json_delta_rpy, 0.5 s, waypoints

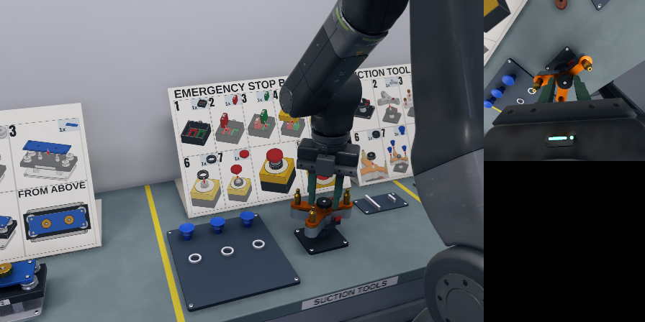R 423 -184 99, 0 0 -100, -87 -49 0, 37. Base. Camera 8 401 548, 67 -59 -46, -67 -75 -1

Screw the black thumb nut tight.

{"arm": {"position": {"x": -0.2, "y": 0.5, "z": -0.5}, "rotation": {"roll": -0.1, "pitch": 0.4, "yaw": 67.8}}}
